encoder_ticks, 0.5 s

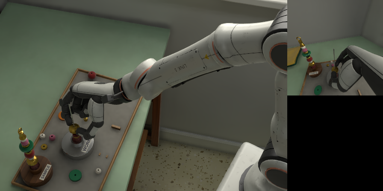R joints 0 7 134 109 21 -86, 602 128 101, 14 56 -82, 96 -26 -1, 13, tips 25 42 155, 25 88 157, 9 64 90, -14 61 81, -31 59 73. Torso joints 464. Base. Camera 102 588 1144, 30 -51 -80, -86 -52 0
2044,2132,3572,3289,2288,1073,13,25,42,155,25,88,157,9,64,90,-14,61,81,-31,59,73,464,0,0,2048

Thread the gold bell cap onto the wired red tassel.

2043,2164,3577,3393,2308,955,15,25,40,155,25,90,157,9,64,90,-14,61,81,-31,59,73,464,0,0,2048
